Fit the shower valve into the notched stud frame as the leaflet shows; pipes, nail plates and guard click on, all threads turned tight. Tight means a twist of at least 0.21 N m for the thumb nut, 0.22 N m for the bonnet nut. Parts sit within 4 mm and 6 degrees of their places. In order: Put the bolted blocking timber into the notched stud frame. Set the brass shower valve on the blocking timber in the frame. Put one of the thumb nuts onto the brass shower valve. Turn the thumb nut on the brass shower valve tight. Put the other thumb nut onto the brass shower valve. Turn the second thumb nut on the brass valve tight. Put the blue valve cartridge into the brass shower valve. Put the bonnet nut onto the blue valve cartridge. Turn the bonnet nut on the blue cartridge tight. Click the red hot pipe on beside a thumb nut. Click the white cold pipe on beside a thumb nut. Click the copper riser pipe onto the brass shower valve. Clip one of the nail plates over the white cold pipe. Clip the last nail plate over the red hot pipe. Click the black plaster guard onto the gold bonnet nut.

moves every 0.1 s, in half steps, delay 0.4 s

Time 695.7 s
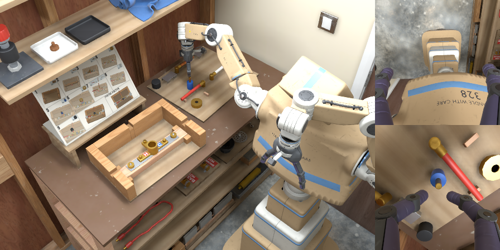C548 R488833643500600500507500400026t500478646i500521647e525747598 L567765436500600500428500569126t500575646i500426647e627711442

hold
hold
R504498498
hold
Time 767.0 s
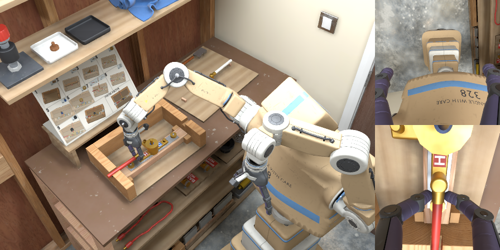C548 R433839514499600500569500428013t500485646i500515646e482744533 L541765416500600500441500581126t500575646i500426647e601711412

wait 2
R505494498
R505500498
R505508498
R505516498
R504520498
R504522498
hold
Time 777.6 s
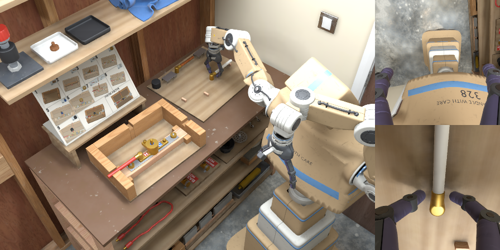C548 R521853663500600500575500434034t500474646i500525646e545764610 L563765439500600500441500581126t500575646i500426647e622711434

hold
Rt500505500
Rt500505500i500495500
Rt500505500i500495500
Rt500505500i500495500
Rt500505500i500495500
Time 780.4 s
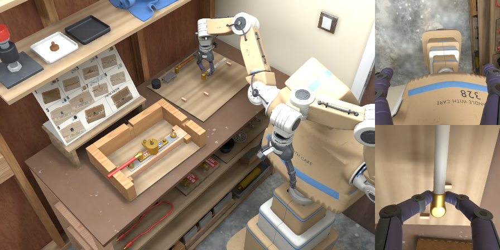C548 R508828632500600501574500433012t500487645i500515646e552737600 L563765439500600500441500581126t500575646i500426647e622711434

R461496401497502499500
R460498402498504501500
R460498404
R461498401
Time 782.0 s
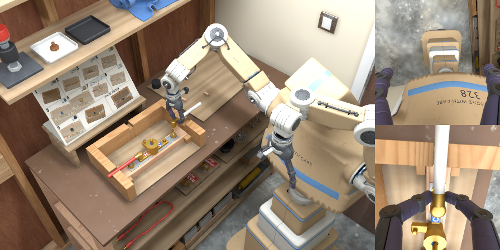C548 R474828549503600501569499428012t500487645i500515646e517736575 L562765439500600500441500581126t500575646i500426647e623711434

R498500492498500501500
hold
hold
hold
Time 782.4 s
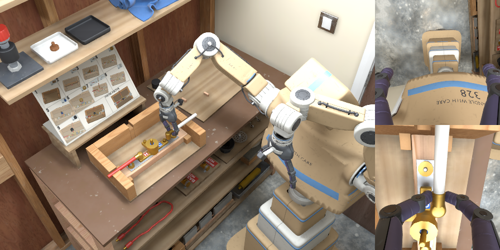C548 R469831539504600501569498428012t500487645i500515646e511738566 L562765439500600500441500581126t500575646i500426647e623711435

hold
R503496501
R503494503
hold
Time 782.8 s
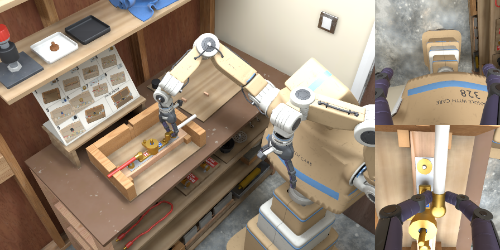C548 R469831539504600500569498428012t500487645i500515646e511738566 L563765439500600500441500581126t500575646i500426647e623711435

hold
hold
R494498507
R485502516
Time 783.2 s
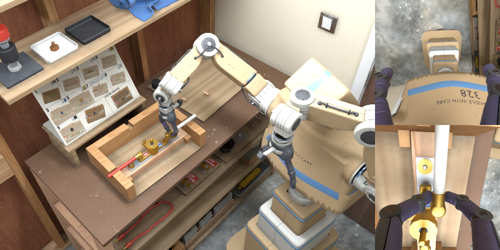C548 R469831539504600500569498428012t500487645i500515646e511738567 L563765439500600500441500581126t500575646i500426647e623711435

R481504522
R482504519
R492508510
R500514504
R504516500
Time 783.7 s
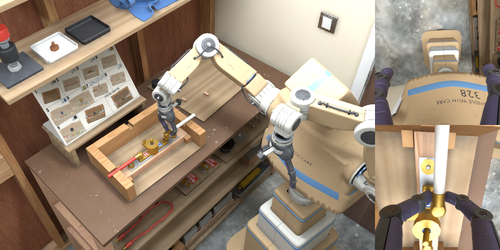C548 R467832541504600500569498427012t500487645i500515646e510739566 L563765439500600500441500581126t500575646i500426647e623711434

R504512498
R502506499
R502504499
R504502500
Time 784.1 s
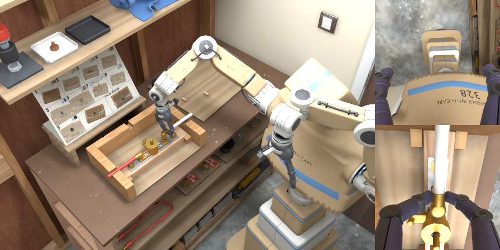C548 R465835544504600500569498428012t500487645i500515646e509741566 L563765439500600500441500581126t500575646i500426647e623711434

R504502500
R504504500
R504506498
hold
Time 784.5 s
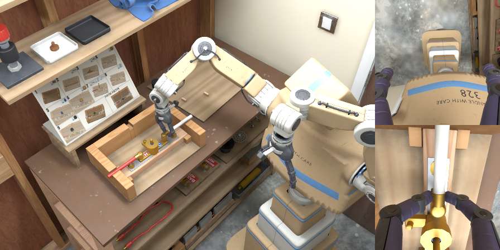C548 R464837544504600501569498428012t500487645i500515646e508742566 L563765439500600500441500581126t500575646i500426647e623711434

hold
R503496501
hold
R503498501
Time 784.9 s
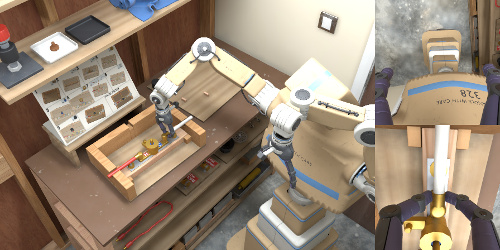C548 R465838543504600500569498428012t500487645i500515646e508742566 L563765439500600500441500581126t500575646i500426647e623711434

R504502498
R504508498
R502512499
R502516499
R502518499
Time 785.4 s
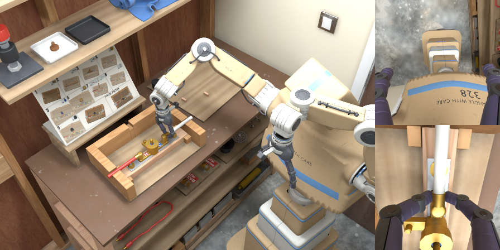C548 R465839544504600500569498428012t500487645i500515646e507743566 L563765439500600500441500581126t500575646i500426647e623711434

R503520501t500530482i500456470
R503520501
hold
R504508498
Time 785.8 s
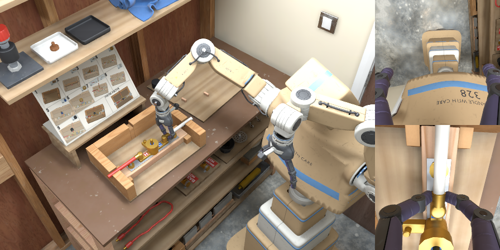C548 R465841543503600500569498427011t500487644i500515645e506744566 L563765439500600500441500581126t500575646i500426647e622711435

R504498498
R504492498
R504488498
R504488498
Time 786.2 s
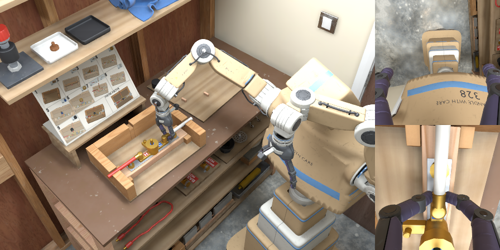C548 R464841544503600500569498427011t500488644i500515645e506744566 L563765439500600500441500581126t500575646i500426647e622711435

R504488498
hold
hold
Rt500516492i500475488
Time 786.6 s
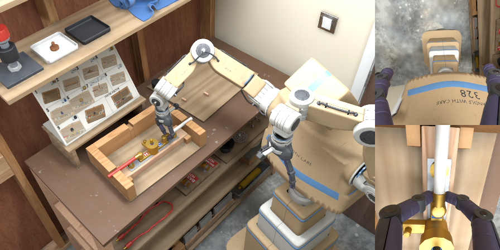C548 R464840544504600501569498428012t500487644i500516646e507743566 L562765439500600500441500581126t500575646i500426647e623711435

Rt500501500i500499500
Rt500498500i500502500
Rt500496500i500504500
Rt500494499i500505499
Rt500493500i500505500
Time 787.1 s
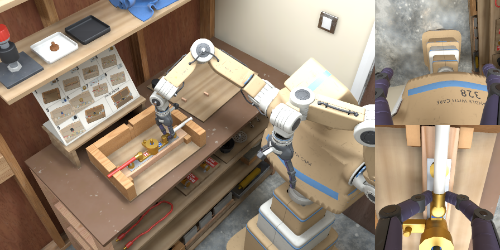C548 R464840543504600500569498428014t500486645i500516646e507743566 L562765439500600500441500581126t500575646i500426647e623711434

hold
Rt500497501
hold
hold
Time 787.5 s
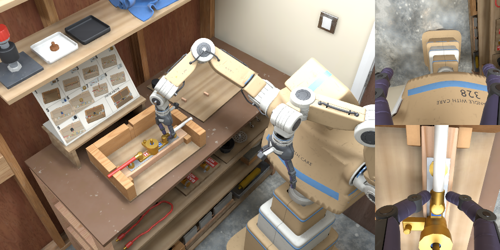C548 R464839543504600500569498428025t500479645i500521646e507743566 L563765439500600500441500581126t500575646i500426647e623711434

hold
R504476500t500498500i500502500
R504458500
R504454500500500504500
R504464498499500507500
R504478498
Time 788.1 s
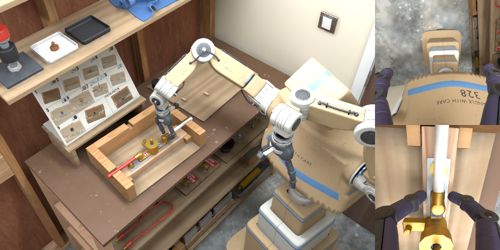C548 R464839543504600501569498428030t500476646i500523646e508742566 L563765439500600500441500581126t500575646i500426647e623711434

R503490501501500502500
hold
hold
R504496498
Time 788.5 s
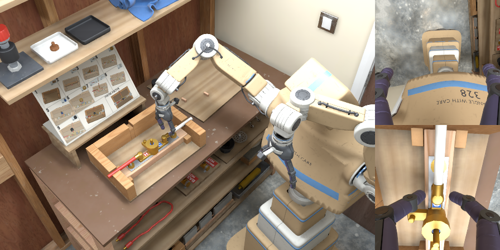C548 R465831543500600500569500428034t500474646i500525646e511738568 L563765439500600500441500581126t500575646i500426647e623711435

B496496500
B490489500
B484482500
B478476500
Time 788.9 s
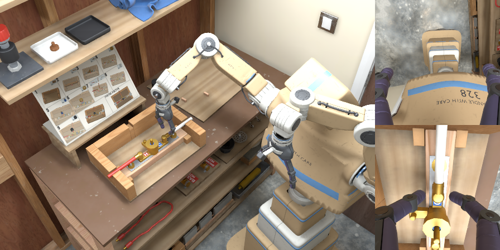C548 R464831544500600500569500428034t500474646i500525646e511738568 L562765439500600500441500581126t500575646i500426647e623711434

R503498503 B472469500
B468465500
B466463500
B466463499
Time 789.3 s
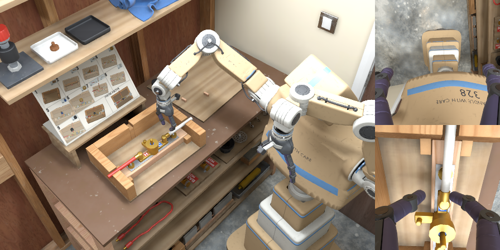C548 R465831553500600500569500428034t500474646i500525646e512738578 L564765448500600500441500581126t500575646i500426647e624711444

B467465499
B470467500
B474471500
B479477500
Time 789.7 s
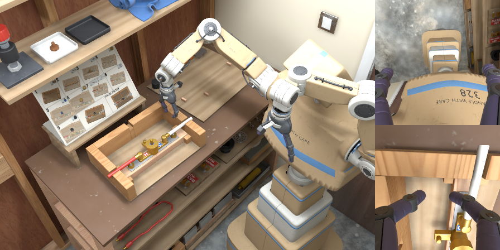C548 R468831574500600500569500427034t500474646i500525646e514738598 L566765469500600500441500581126t500575646i500426647e626711465

B485484500
B493492500
hold
hold
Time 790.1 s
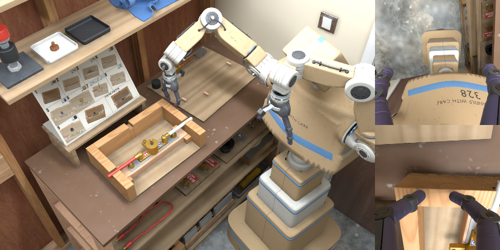C548 R470831591500600500569500427034t500474646i500525646e516738614 L568765486500600500441500581126t500575646i500426647e628711481

hold
hold
hold
hold
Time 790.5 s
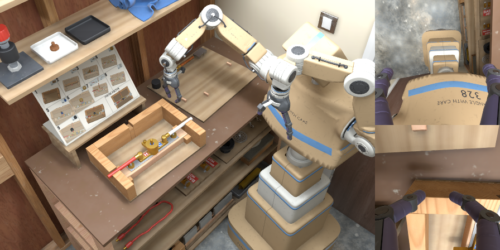C548 R470831592500600500569500428034t500474646i500525646e516738617 L568765487500600500441500581126t500575646i500426647e628711483

hold
R504502527500498500500
R505508559499496503500 L504498500
R507512583499496503500
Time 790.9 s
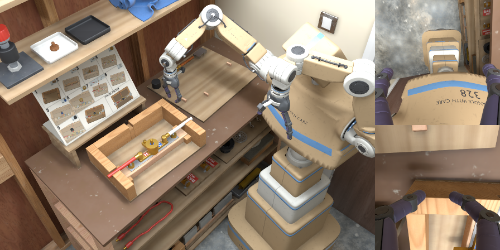C548 R470831593500600500569500427034t500474646i500525646e516738617 L568765488500600500441500581126t500575646i500426647e628711484

R509512597500494500500
R507510602502494499500
R507506602502494499500
R507500602502494499500
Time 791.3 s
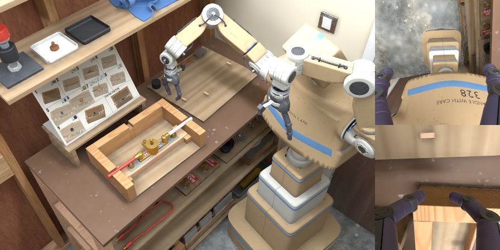C548 R470833603499600499570500429034t500474646i500525646e519740624 L568765488500600500441500581126t500575646i500426647e628711484

R508498604503492501500
R508496604503494501500
R508496604503494501500
R506498605501494502500
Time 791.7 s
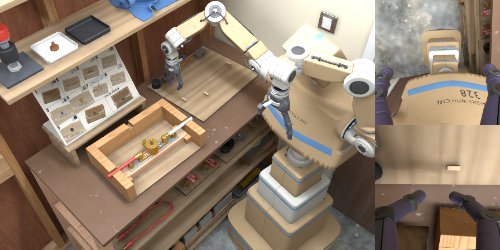C548 R471835625500600499574499432034t500474646i500525646e523743632 L568765488500600500441500581126t500575646i500426647e628711484

R507500602501494502500
R507504602500494504500
R508508604500494509500
R509512597497494512500
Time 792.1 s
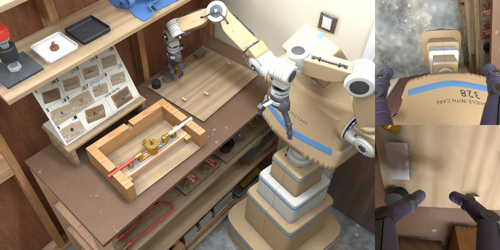C548 R471835648500600499577499436034t500474646i500525646e525746637 L568765488500600500441500581126t500575646i500426647e628711483

R508516584495494513500
R506522566496496511500
R506524546499498507500
R504516523501500506500
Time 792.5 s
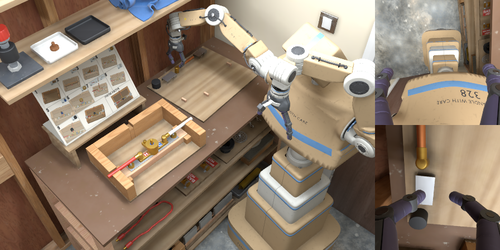C548 R472837669495600497580502440034t500474646i500525646e525752641 L568765488500600500441500581126t500575646i500426647e628711483

R503504507
R504496498501500502500
R505496498
hold
